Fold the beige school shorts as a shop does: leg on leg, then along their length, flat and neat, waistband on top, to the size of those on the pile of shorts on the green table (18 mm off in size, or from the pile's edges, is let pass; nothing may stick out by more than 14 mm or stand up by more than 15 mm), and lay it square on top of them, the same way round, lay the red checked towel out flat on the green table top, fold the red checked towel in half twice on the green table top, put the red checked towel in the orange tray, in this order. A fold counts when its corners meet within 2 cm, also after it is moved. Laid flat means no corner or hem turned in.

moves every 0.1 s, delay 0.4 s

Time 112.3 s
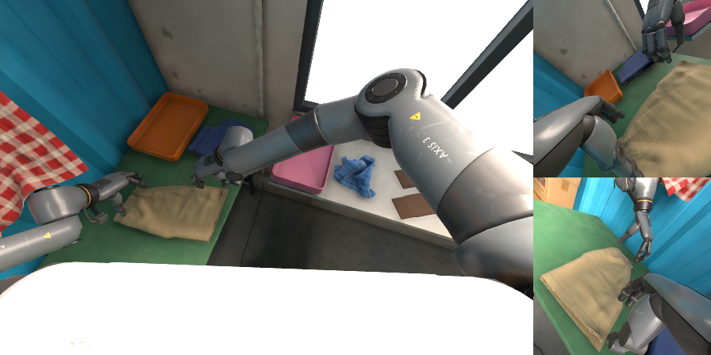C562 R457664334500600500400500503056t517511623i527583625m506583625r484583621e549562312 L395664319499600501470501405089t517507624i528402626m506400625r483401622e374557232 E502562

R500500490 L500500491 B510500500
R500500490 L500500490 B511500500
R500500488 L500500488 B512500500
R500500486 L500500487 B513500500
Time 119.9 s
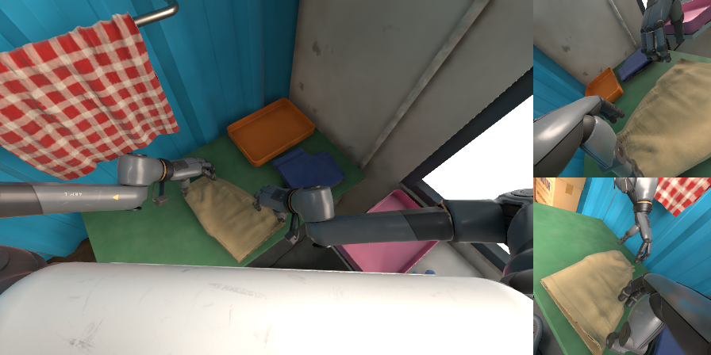C562 R505664309500600500419500559056t517511623i527583625m506583625r484583621e607585275 L446664332500600501421500438090t517507624i528401626m506400625r483401622e380557272 E502562

R508500500500502500500 L510500505500503500500 B500500511
R508500499500502500500e505495497 L509500504 B500500510
R507500499500502500500 L509499503500502500500 B500500508
R506500499500502500500 L509499503 B500500507
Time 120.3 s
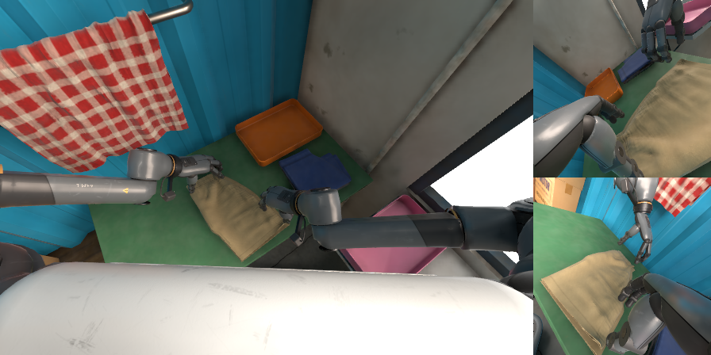C562 R509664308500600500422500562056t517511623i527583625m506583625r484583621e610584272 L451664334500600501419500442090t517507624i528401626m506400625r483401622e382557277 E502562

R505500499500502500500 L507500503500502500500 B500500506
R504500499 L506500502 B500500505
R503500499500501500500 L505500501501501500500 B500500503
R503500499500501500500 L503500501500501500500 B500500502
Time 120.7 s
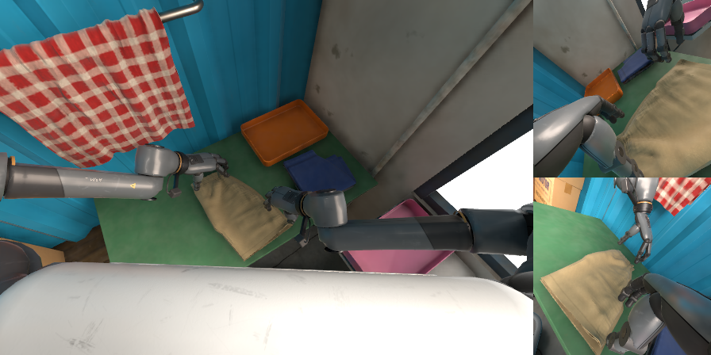C562 R513664308500600500424500565056t517511623i527583625m506583625r484583621e612583270 L455664336500600501417501445090t517507624i528401626m506400625r483401622e384557281 E502562

R503500500500501500500 L503500501500501500500
R502500500
R502500500 L502500501
hold
